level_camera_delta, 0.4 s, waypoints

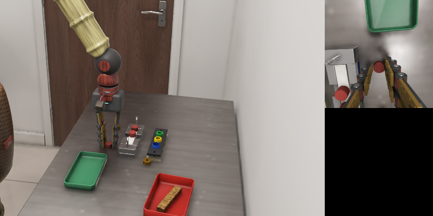R -141 720 1187, 0 100 -1, -99 0 15, 26. Camera 747, 2 45 90, 100 -5 0

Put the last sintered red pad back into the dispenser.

R500496500499500500493
